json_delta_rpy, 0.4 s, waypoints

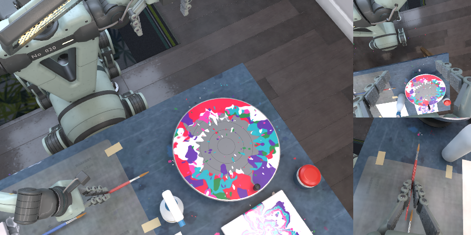R 564 -54 46, 1 50 -87, 100 -2 0, 5. L 298 278 281, 0 0 -100, 0 100 0, 116. Camera 791 56 988, -33 17 -93, 47 88 0

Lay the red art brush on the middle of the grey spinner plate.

{"right": {"position": {"x": -20.3, "y": 133.3, "z": 93.3}, "rotation": {"roll": -0.5, "pitch": -0.1, "yaw": -8.3}, "grip": 0.03}, "left": {"position": {"x": 0.0, "y": -0.1, "z": 0.0}}}
